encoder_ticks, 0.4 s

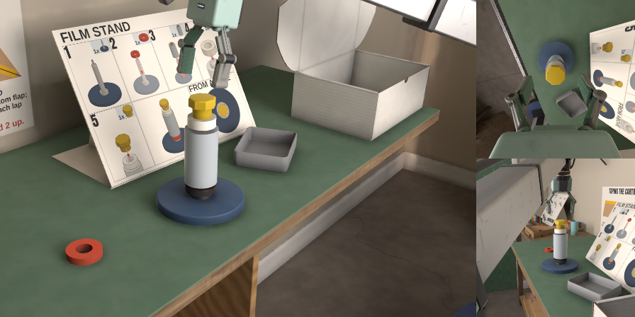R joints 33 108 238 272 4 -97 161, 872 -507 235, 20 -4 -98, -21 -98 0, 80. Torso joints 567. Camera 1571 82 522, -73 -53 -43, -60 80 4
2419,3278,238,272,2093,943,3875,80,567

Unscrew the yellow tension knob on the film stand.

2408,3254,254,288,2047,845,3892,80,567
